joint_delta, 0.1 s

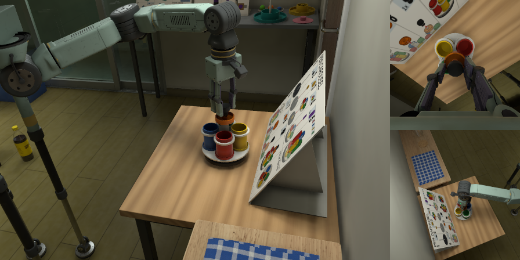R joints -32 104 86 73 78 98 12, 828 -54 177, 0 0 -100, -81 -59 0, 41. Torso joints 618. Camera 822 -896 662, -8 83 -56, 100 5 -7

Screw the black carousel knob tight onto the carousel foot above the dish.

R498511515502484489237500
